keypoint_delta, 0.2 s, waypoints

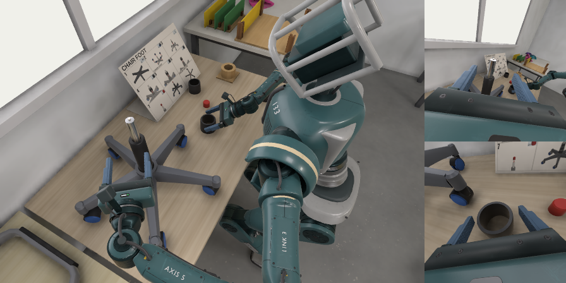R -16 904 823, -86 51 3, 4 0 100, 98. L -201 536 355, -18 3 98, 98 0 18, 78. Base. Camera 955, 0 79 61, 100 0 0

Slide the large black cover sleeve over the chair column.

R497504500 L500500500
